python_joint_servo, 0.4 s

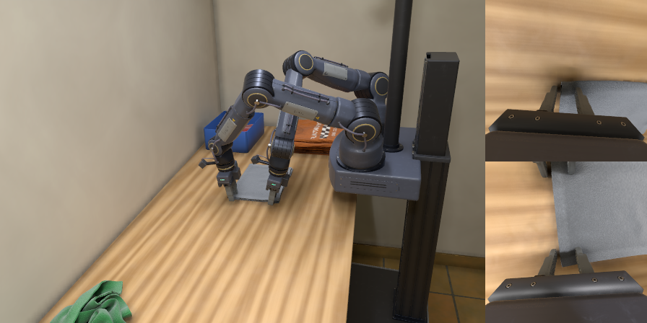R joints -43 83 15 81 -62 51 95, 363 182 18, 22 -13 -97, 5 -99 14, 36. L joints 14 62 11 83 -34 44 22, 514 192 16, -9 -14 -99, 5 -99 14, 35. Torso joints 575. Base. Camera -42 1522 809, 33 -85 -41, -94 -33 -5
right.servo_j([-0.757, 1.443, 0.262, 1.409, -1.077, 0.883, 1.665])
right.gripper.move(0.036)
left.servo_j([0.247, 1.086, 0.198, 1.454, -0.588, 0.765, 0.377])
left.gripper.move(0.035)
torso.move(0.575)
base.move(0.000, 0.000, 0.000)

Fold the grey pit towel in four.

right.servo_j([-0.756, 1.451, 0.262, 1.399, -1.066, 0.907, 1.649])
right.gripper.move(0.024)
left.servo_j([0.262, 1.092, 0.215, 1.454, -0.576, 0.760, 0.361])
left.gripper.move(0.025)
